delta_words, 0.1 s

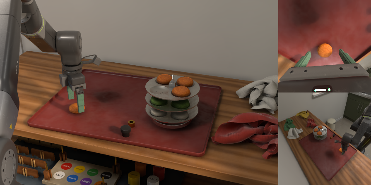R -229 660 1172, 0 100 0, 46 0 -89, 96. Base. Camera 702, 0 47 88, 100 1 0

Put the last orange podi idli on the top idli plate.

R down 14 tipaway 0 close 36 B500500500
